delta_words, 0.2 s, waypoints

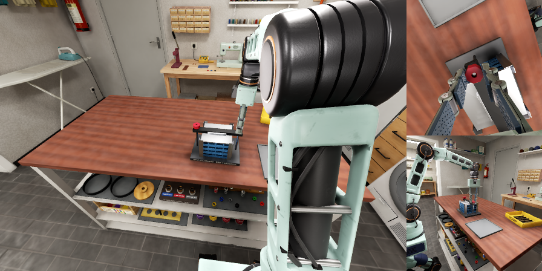R 152 368 497, 0 100 0, -31 0 -95, 29. Base. Head 6 40. Camera 520, 0 64 77, 100 0 0

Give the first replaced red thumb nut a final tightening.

R down 4 cw 37 close 10 B500500500 E499500
